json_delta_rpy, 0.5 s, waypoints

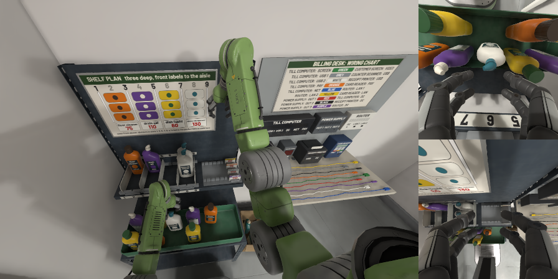R 647 -115 1386, 40 6 -91, 0 -100 -6, 45, tips 18 -30 147, 18 30 146, -18 30 147, -18 -30 147. L 489 171 885, 15 1 -99, -4 100 0, 53, tips 19 35 146, 18 -34 147, -18 -34 147, -18 34 147. Base. Camera 118 -9 1692, 75 -8 -65, -11 -99 0

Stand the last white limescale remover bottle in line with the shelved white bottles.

{"right": {"position": {"x": -0.2, "y": 0.1, "z": 0.1}, "rotation": {"roll": 0.1, "pitch": 0.0, "yaw": 0.0}, "index": {"index_x": 0.0, "index_y": 0.0, "index_z": 0.1}, "middle": {"middle_x": 0.0, "middle_y": 0.2, "middle_z": 0.3}, "ring": {"ring_x": 0.0, "ring_y": -0.1, "ring_z": -0.1}}, "left": {"position": {"x": 0.3, "y": 0.4, "z": -2.8}, "rotation": {"roll": -0.1, "pitch": -0.1, "yaw": 0.0}, "thumb": {"thumb_x": 0.0, "thumb_y": 0.2, "thumb_z": 0.0}, "index": {"index_x": 0.0, "index_y": -0.3, "index_z": 0.0}, "middle": {"middle_x": 0.0, "middle_y": -0.3, "middle_z": 0.0}, "ring": {"ring_x": 0.0, "ring_y": 0.3, "ring_z": 0.0}}, "base": {"forward": 0.1, "left": 0.1, "turn_left": 0.0}}
